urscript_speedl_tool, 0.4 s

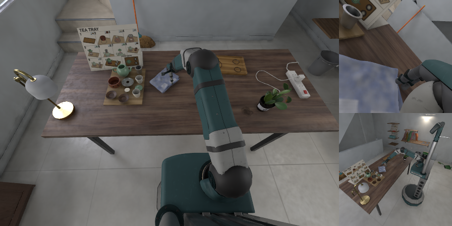R 6 758 739, 0 100 1, -22 -1 98, 96, tips 15 -12 123, 21 106 124, 4 106 125. Base. Head 0 60. Camera 848, 0 87 50, 100 0 0

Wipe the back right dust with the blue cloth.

speedl(in_tool([0.036, 0.042, 0.004, -0.03, 0.00, -0.04]), a=5)
rq_move(0)
set_thumb([0.000, 0.000, 0.000])
set_index([0.000, 0.000, 0.000])
set_middle([0.000, 0.000, 0.000])
set_base([0.000, 0.000, 0.000])
set_head([0.00, 0.00])
